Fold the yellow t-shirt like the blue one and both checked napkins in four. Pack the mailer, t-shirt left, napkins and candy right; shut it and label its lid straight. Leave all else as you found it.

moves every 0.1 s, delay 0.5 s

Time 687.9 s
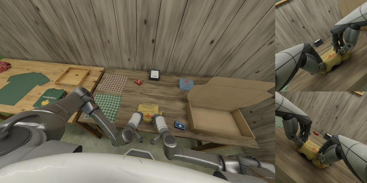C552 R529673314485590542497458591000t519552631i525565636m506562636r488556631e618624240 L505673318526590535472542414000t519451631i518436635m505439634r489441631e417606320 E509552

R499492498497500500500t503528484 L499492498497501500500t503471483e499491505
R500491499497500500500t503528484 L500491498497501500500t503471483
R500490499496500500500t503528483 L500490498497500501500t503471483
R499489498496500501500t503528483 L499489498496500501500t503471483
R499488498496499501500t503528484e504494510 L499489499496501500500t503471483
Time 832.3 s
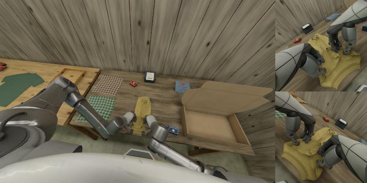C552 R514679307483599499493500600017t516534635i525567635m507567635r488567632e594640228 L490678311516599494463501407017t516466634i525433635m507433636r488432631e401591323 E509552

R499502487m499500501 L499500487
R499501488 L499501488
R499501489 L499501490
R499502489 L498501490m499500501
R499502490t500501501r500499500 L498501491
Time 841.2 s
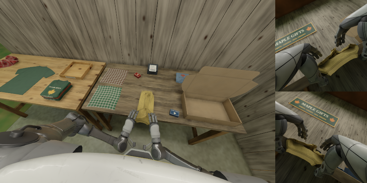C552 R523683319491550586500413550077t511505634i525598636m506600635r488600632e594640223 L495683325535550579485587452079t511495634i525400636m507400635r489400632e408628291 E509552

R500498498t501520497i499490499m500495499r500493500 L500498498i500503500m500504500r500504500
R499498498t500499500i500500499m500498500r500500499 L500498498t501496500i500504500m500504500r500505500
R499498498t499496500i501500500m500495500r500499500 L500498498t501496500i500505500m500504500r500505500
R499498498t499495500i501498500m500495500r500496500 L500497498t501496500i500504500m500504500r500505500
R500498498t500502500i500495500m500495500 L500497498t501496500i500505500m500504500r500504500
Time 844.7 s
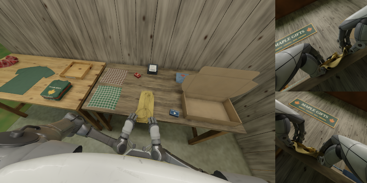C552 R523680317491550586500413550001t518545632i524562634m506563634r489562632e595640221 L495680322535550579485587452014t516465634i525435635m506433635r489435632e406628291 E509552

Rt504531483i498480491r500498500 Lt503471484i499521491m499508497
Rt504531483i496480491m500490495 Lt503471484r500502500
Rt503530483m500489495r500498500 Lt503472485m500508497
Rt503530483 Lt503473486i490517493m500509497r500502500
Rt503530484i500477490 Lt503473485
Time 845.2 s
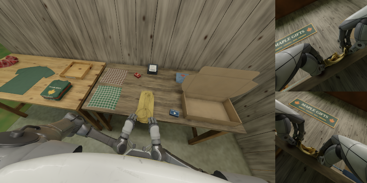C552 R523680317491550586500413550000t518545632i524562635m507562634r489560632e595640221 L495680322535550579485587452000t518454631i523438634m506439633r489439632e406628291 E509552

Rt503529484 Lt503473485i491520492m500510496r500502500
Rt503529484 Lt503472484i493524489r500502500
Rt503529483r500499500 Lt503472484i496526488
Rt503530483 Lt503472484m500510495
Rt503530483 Lt503472484
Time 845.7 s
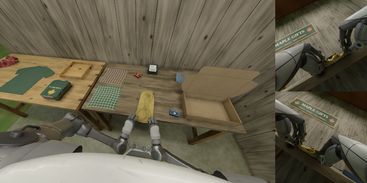C552 R523680317491550586500413550000t518548631i520562635m506560634r489557632e595640221 L495680322535550579485587452000t519450630i530441634m506440634r489442632e406628291 E509552

Rt503529483 Lt503472484
Rt503529483m499490495 Lt503472484
Rt503529483 Lt503472484
R500498499499500501500t503529483 L500498499499500500500t503472484
R500495499497500501500t503529483 L500495499497500501500t503472484
R501492500495500500500t503529483m500490496 L500492500495500502500t503472484
R501491500493500500500t503529483 L500491501494500502500t503472484
R501491501492500500500t503529483 L500490501493500502500t503472484
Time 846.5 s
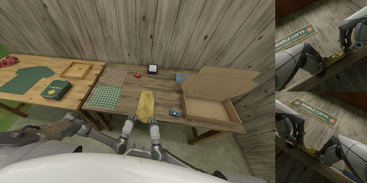C552 R523680317491550586500413550000t519549631i521563635m506560634r489556632e595640221 L495679322535550579485587452000t519449631i524436637m505441634r489445632e406628291 E509552

R501490501492500500500t503530483i500476489 L500490502492500502500t503472484e492490509
R501489502492499501500t503530483 L500489503492500502500t503472484
R501489503491499501500t503529483 L501488503492501502500t503472484
R501488504490500500500t503529484i493477490m500489495r500499500 L501488504491501502500t503472484
R501486505489500500500t503529484i492478490 L501488505489501503500t503472484
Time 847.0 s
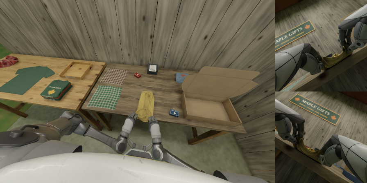C552 R523677317491558581500418558000t519549631i521563635m505559634r489556632e596639218 L495677323533557575482582445000t519449631i524436637m505441634r489445632e403625292 E509552

R502485506487499501500t503530484 L501486507487501504500t503472484
R503485508486499501500t503530483r500499500 L501485509486501504500t503472484i497527487e491481515
R503485511486499501500t504530483i492477489m500488494 L502485511485501504500t503472484e493479518
R503485513485499501500t503530483 L502485513485501504500t503472484e494478519
R503487514484499500500t503530483 L503486514485501504500t503472484e496477520
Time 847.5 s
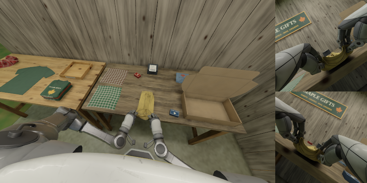C552 R523672319490571569500430572000t519550631i529561635m505560635r489556632e596639213 L495672325531570564478571432000t519449631i524436637m505441634r489445632e398620297 E509552

R503489514483499500500t503530483 L503488515485501504500t503472484
R503491515484499500500t503530482 L503490516485501504500t503472484
R503492515485500501500t503530482 L503492515486501503500t503472484
R503494516486500501500t503530482 L503493516487501503500t503472484
R503494517487500501500t503530482 L503494517487500503500t503472484e504475520
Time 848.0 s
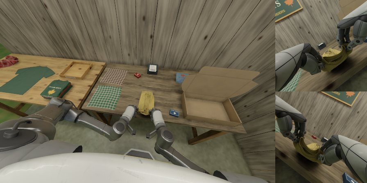C552 R525665324486587547500452588000t519550631i527562636m505560635r489554632e596639217 L495665330526587541472547416000t519449631i524436637m505441634r489445632e394609305 E509552

R504495519487500501500t503530482 L504494518488500502500t503472484e506475520
R504496520488500501500t503530483 L504495519489500502500t503472484r500501500
R505496520489500501500t503530483 L503496520489500503500t503472484
R504496519489500501500t503530483 L503496520489500503500t503472484
R504496519489500501500t503529483i494475488 L503496520489500502500t503472484
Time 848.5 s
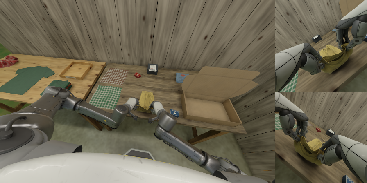C552 R526662331484597521499479598000t519551631i526562636m505560635r489554632e599637236 L497662338521597515469521407000t519449631i524437637m505441634r489445632e393598314 E509552

R504497520490500501500t503529483 L504497519490500502500t503472484
R503497519491500501500t503529483 L504497519491500502500t503472484e512478515
R504497518491500501500t503530483 L504497518492500502500t503472484e514478515
R504497517492500500500t503530483 L503497517492500502500t503472484
R504498517493500500500t503530483 L503498516493500502500t503472484
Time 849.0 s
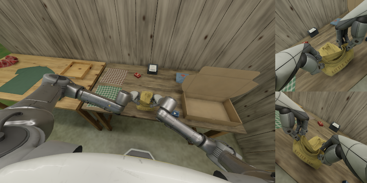C552 R528660341482598499499501600000t519551631i526562636m505560635r489554632e599633254 L499660347516598494468499405000t519449631i524437637m505441634r489446632e397585323 E509552

R503499515494500500500t503530483 L503499515494500502500t503472484
R503499514494501501500t503530483 L503499513494500502500t503472484
R502499509496501501500t503530483 L502499509496500501500t503472484
R501498504498500500500t503530483r500499500 Lt503472484
Rt503530482 Lt503472484
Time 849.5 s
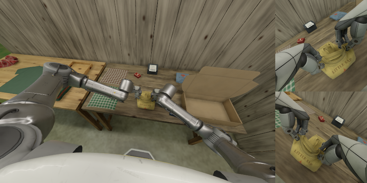C552 R530659351481596482498518598000t519551631i528562636m505560635r489554632e598627268 L500659357513596477468482407000t519449631i524437637m505441634r489446632e403574330 E509552

Rt503530482 Lt503472484
R500499498501500500500t503530483 L500499499t503472484
Rt503530483 Lt503472484
Rt503530483 Lt503472484
Rt503529483 L500499499t503472484
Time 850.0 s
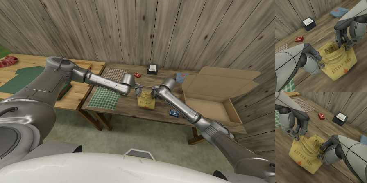C552 R531659356480594474498527596000t519551631i528562636m505560635r489554632e596624276 L501659362511595470469474409000t519449631i524437637m505441634r489446632e407569333 E509552

Rt503529482 Lt503472484
Rt503529482 Lt503472484
Rt503529483 Lt503472484
Rt503529483 Lt503472484
Rt503530483 Lt503472484
Rt503530483 Lt503472484
Rt503529483 Lt503472484
Rt503529483 Lt503472484
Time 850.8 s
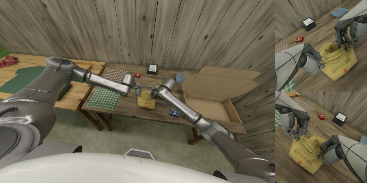C552 R531659356480595474498526597000t519551632i528562636m505560635r489553632e596624276 L501659362511595470469475408000t519449631i524437637m505441634r489446632e407569334 E509552

Rt503530483 Lt503472484
Rt503530483 Lt503472484
Rt503530483 Lt503472484
Rt503529483 Lt503472484
Rt503529482 Lt503472484
Rt503530482 Lt503472484
Rt503530483 Lt503472484
Rt503530483 Lt503472484
Rt503530483 Lt503472484
Rt503530482 Lt503472484
Rt503530482 Lt503472484
Rt503530482 Lt503472484
Rt503530482 Lt503472484
Rt503530482 Lt503472484
Rt503530482 Lt503472484
Rt503530482 Lt503472484
Rt503530482 Lt503472484
Rt503530482 Lt503472484
Rt503530482 Lt503472484
Rt503530482 Lt503472484
Rt503530482 Lt503472484
Rt503530482 Lt503472484
R501500502499500500500t503530482 L501500502499500500500t503472484
R501501507498500500500t503530482 L502500506497500501500t503472484
R502501511496500500500t503530482 L503501510496500501500t503472484
R503502513496500500500t503530482 L503502513496499501500t503472484
R504503514495500500500t503530482 L503503514495499501500t503472484
R504503515495500500500t503530482 L504503515495500501500t503472484
R504504515495500501500t503530482 L504503516495500502500t503472484e523494508
R504505516494501501500t503530482 L503504516494500502500t503472484e525494508
R504505517494501500500t503530482 L504505517494500502500t503472484
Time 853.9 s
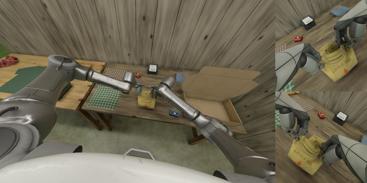C552 R532660360480593470498530595000t519551632i528562636m505560635r489553632e595622279 L502660365510593466469470410000t519449631i524437637m505441634r489446632e410568335 E509552

R503505517494500500500t503530482 L504506517494499502500t503472484
R503506517494500500500t503530482 L504505516494499502500t503472484
R504506516495500500500t503530482 L503506515495500501500t503472484
R503507515496500500500t503530482 L503507514496500501500t503472484
R503507514497501500500t503530482 L503508513496500501500t503472484
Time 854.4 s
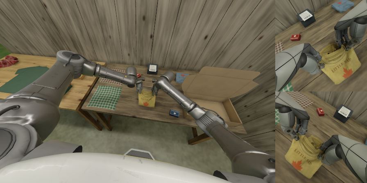C552 R534663368478589460498540591000t519551632i528562636m505560635r489553632e591617287 L504663374508589455470459414000t519449631i524437636m505441634r489446632e419565338 E509552

R503507513497501500500t503530482 L503507512497500501500t503472484
R503507512497500500500t503530482 L503507511497500501500t503472484
R503507510497500500500t503530482 L502507510497499501500t503472484
R502507508497500500500t503530482 L502507508497499501500t503472484
R502505507498500500500t503530482 L501506506498500501500t503472484
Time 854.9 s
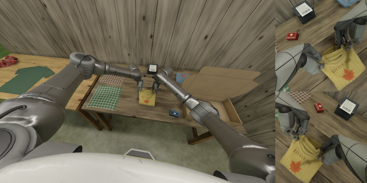C552 R535667377478584451498550587000t519551632i528562636m505560635r489553632e584611297 L506667382506584446472449418000t519450631i524437636m505441634r489446632e431568340 E509552

R501504505498501500500t503530482 L501504505498500501500t503472484
R501503503t503530483 L501502502t503472484
Rt503530482 Lt503472484
Rt503530482 L499499499t503472484
Rt503530482 Lt503472484
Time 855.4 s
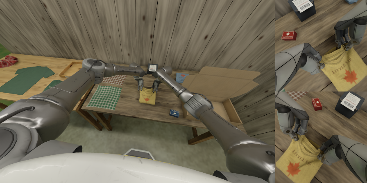C552 R537671383477580445498556583000t519551632i528562636m505560635r489553632e576604304 L507671388506580440473444422000t519450631i524437636m505441634r489446632e443575338 E509552

Rt503530482 Lt503472484
Rt503530482 L500498498t503472484
Rt503530482 Lt503472484
R500498497t503530482 Lt503472484
Rt503530482 Lt503472484
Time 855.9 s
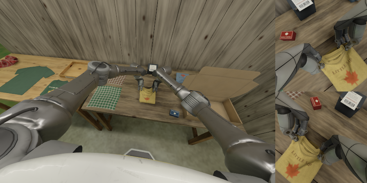C552 R537672385477580444499557582000t519551632i528562636m505560635r489553632e572602307 L508672390505579439474442423000t519450631i524437636m505441634r489446632e448578337 E509552

Rt503530482 Lt503472484
R500498498t503530482 Lt503472484
Rt503530482 Lt503472484
Rt503530482 Lt503472484
Rt503530482 Lt503472484
Rt503530482 Lt503472484
Rt503530482 Lt503472484
Rt503530482 Lt503472484
Rt503530482 Lt503472484
Rt503530482 Lt503472484
Rt503530482 Lt503472484
Rt503530482 Lt503472484
Rt503530482 Lt503472484
Rt503530482 Lt503472484
Rt503530482 Lt503472484
Rt503530482 Lt503472484
Rt503530482 Lt503472484
Rt503530482 Lt503472484
Rt503530482 Lt503472484
Rt503530482 Lt503472484
Rt503530482 Lt503472484
Rt503530482 Lt503472484
Rt503530482 Lt503472484
Rt503530482 Lt503472484
Rt503530482 Lt503472484
Rt503530482 Lt503472484
Rt503530482 Lt503472484
Rt503530482 Lt503472484
Rt503530482 Lt503472484
Rt503530482 Lt503472484
Rt503530482 Lt503472484
Rt503530482 Lt503472484
Rt503530482 Lt503472484
Rt503530482 Lt503472484
R500499498t503529483i493476489 Lt503473485i496526488m501509496
Rt501518491i494483493m501492496r500503500 L499499498t501483492i498519492m501506497r500497500
Rt499500500i497493498m501498499r500506500 L499500498t499501501i498507497m501500500r500493500
R500499498t498487503i500501499m501504500r500511500 Lt497513503i498499499m501495501r500492500
R500500498t497485503m500505500 Lt497515504i498499499r500493500
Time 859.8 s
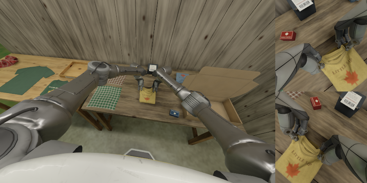C552 R537672384477580444499557582000t519551632i528562636m505560635r489553632e572602306 L508672390505579439474442423000t519450631i524437636m505441634r489446632e448578337 E509552

Rt498486502m500504500 Lt498513503m500496501
Rt499495500m500502500 Lt499505501m500499500
Rt500500499 Lt500500499r500499500
R500498499t500500499i500502500m500502500r500502500 Lt500500499i500498500m500499500r500498500
Rt500499500i500503500 L500499498i500497500m500498500r500497500
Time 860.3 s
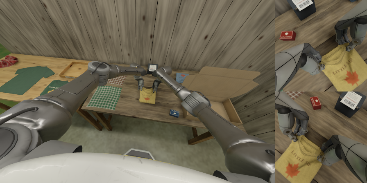C552 R537673384477580444499557582003t517543634i525562636m507562635r489562632e572602306 L508673390505579439474442423003t517457633i525437635m507437635r489439632e448578337 E509552

Rt500498500i500503500m500502500r500503500 Lt500502500m500497500
R500499498t499497500i500504500m500503500r500504500 L499499499t499503500i500496500m500496500r500496500
R500499499 Lm500498500
R500499500502499500500t499497500i500503500m500503500r500503500 L500498500502500500500t499503500i500497500m500497500r500496500
R501498502503499500500i500502500 L501498502503501500500i500498500
R502498504503500499500t500497500i500503500m500503500r500502500 L500498504503501499500t500503500i500497500m500497500r500497500
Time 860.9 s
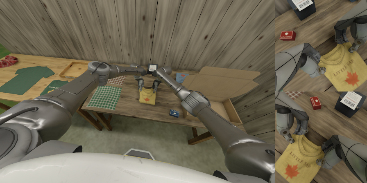C552 R537673385477580444499557582015t516535634i525566635m507566635r489566632e572602306 L508673390505579439474442423014t516465634i525435635m507434635r489434632e449578337 E509552

R501498506503500499500r500502500 L501498505504500499500
R501498507503499500500t499497500i500502500m500503500r500503500 L500498506504500499500t499503500i500497500m500497500r500498500
R501497507503499500500i500502500 L500497507503500499500
R502497507503500499500t500497500i500503500m500502500r500502500 L501497507503500500500t500503500i500498500m500497500r500498500
R502497507504500499500m500502500r500502500 L501497506504501500500i500498500r500498500
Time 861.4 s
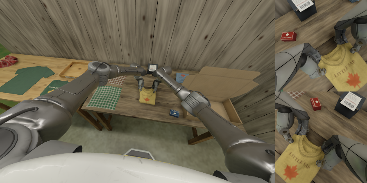C552 R537673386477581446498555583023t515531634i525570635m507570635r489571632e572602306 L508673391505580441474444422023t515469634i525430635m507430635r489429632e449578337 E509552

R502497505504500500500t500498500i500502500m500502500r500502500 L501497506504500499500t500503500i500498500m500498500r500497500
R501497503503500500500t500498500i500502500m500502500r500502500 L500496505504500499500i500498500m500498500
R500496502504500500500 L499495502504500499500e501497502
R500493501505499500500t500498500m500502500r500502500 L498493501504500499500t500502500i500498500m500498500r500499500
R502490500505499499500i500501500 L499490501505500499500
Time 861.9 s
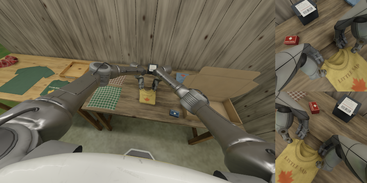C552 R538672391478584450498551586030t515527634i525574635m507574635r489575632e570599308 L508673396506584446472449419030t515472634i525426635m507426635r489426632e451578337 E509552

R502487500505500499500 L499488500505500499500r500499500
R501486500505500500500 L498485499505501499500
R502484499504500500500t500499500i500501500m500501500r500501500e512498498 L497483500505501499500t500501500i500499500m500499500r500499500
R502482499504500500500 L497482499505500499500
R502484499504500500500 L498484498504500499500
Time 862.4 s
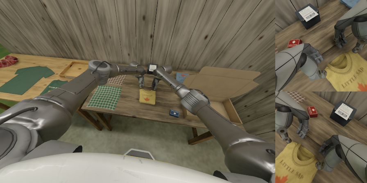C552 R539671394479587456497545590036t514525634i525577635m507577635r489578632e571600307 L509671399507587452471455415036t514475634i525423635m507423635r489423632e449576337 E509552

R501491498 L499490498
hold
R500499499500500500500
hold
R500499498
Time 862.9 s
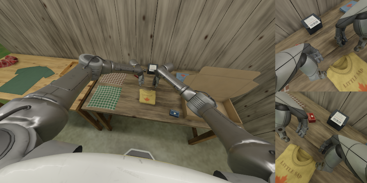C552 R540663395480591464498536593039t514523634i525578635m507579635r489579632e579602305 L508664401508591460470464412039t514477634i525421635m507421635r489421632e439569340 E509552

R498497491501498500500 L499497496501502500500
R497495482502495500500t500499500i500501500m500501500 L499494493502505500500t500501500i500499500r500499500
R496493476502492500500 L499492489503507499500
R495493472503491500500 L498492487503509499500e492494501
R493493470503490500500 L498493486503510499500
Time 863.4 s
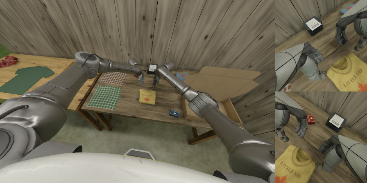C552 R540661395480592466498534594039t514523634i525579635m507579635r489579632e581602304 L507662401508592462470466411040t514477634i525421635m507421635r489421632e437568340 E509552

R493493468503489500500t500499501r500501500 L498492486503511499500m500499500
R492492465503488500500 L498492484503512499500
R491492463503487500500t500499500i500501500 L498492483504512499500t500501500r500499500
R490493462503486500500 L498492481504513499500
R489493460504486500500 L497492480504514499500
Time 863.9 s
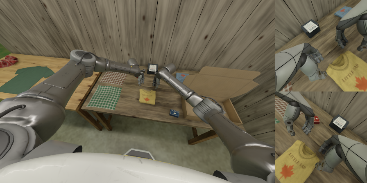C552 R539659386484593468488531594041t514523634i525579635m507580635r489579632e588607298 L507659397505593464460469413041t514478634i525420635m507421635r489420632e433565340 E509552

R489493459504485500500 L497493480504514499500
R488494458504484500500m500501500r500501500 L498494479504515498500t500501500i500499500m500499500
R487496458504484500500 L497495478504516498500e489494498
R486497458504484500500 L497496477505516499500e490493498
R486497458504484500500 L497497476505515499500e492495499
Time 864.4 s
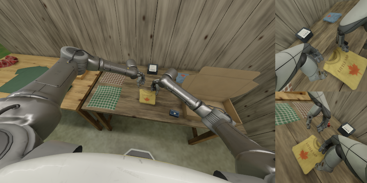C552 R534656368492596472467524591042t514521634i525580635m507580635r489580632e598613287 L506656390499596471441476423042t514478634i525420635m507420635r489420632e425561340 E509552

R486498458504484501500 L497499476504515498500e491497498
R484500458503484501500 L498499476503516497500
R483501460503484501500 L498499476502516497500
R482501462503484502500 L498501475502516498500
R481501463503484502500 L499502475503515498500
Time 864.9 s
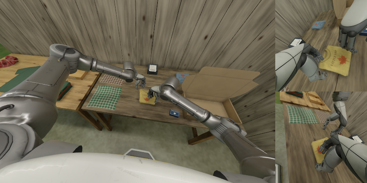C552 R528653346499598480443516580043t514521634i525580635m507581635r489581632e606617276 L504653379495598481421484441044t514479634i525419635m507419635r489419632e417558339 E509552

R480502464503485502500 L501502476502514497500
R479503467502486502500 L501502476502514497500
R479503469502486502500 L501502477502514498500
R480503470502487502500 L501503478502513498500
R481503473503488501500 L502503478502512498500
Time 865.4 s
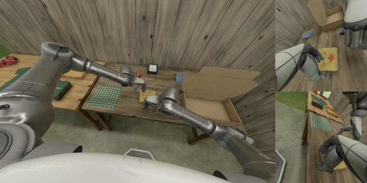C552 R520653325502599488421509561043t514521634i525580635m507581635r489581632e610620268 L503653367494599489406491466044t514479634i525419635m507419635r489419632e411556337 E509552

R481503475503488501500 L501504479502511498500
R482504477502489501500 L501504481502510498500
R484504479501491501500 L501504482501510499500
R485504482501492501500 L502504483501509499500
R487503484502492502500 L502503485501507499500
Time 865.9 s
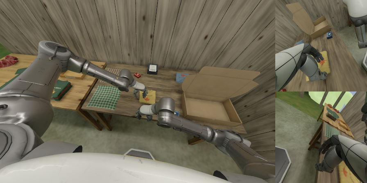C552 R509655308502600494408504538043t514521634i525580635m507581635r489581632e608623265 L504655356497600495400496492044t514479634i525419635m507419635r489419632e410555337 E509552

R491502489501495501500 L501502490501505499500
R497501495500498500500 L500500495
R500500498
hold
hold
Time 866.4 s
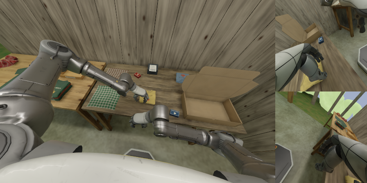C552 R499657297501600499402501520043t514521634i525580635m507581635r489581632e603626265 L504657347499600499401499511044t514479634i525419635m507419635r489419632e411554338 E509552

hold
hold
R500500500
hold
hold
hold
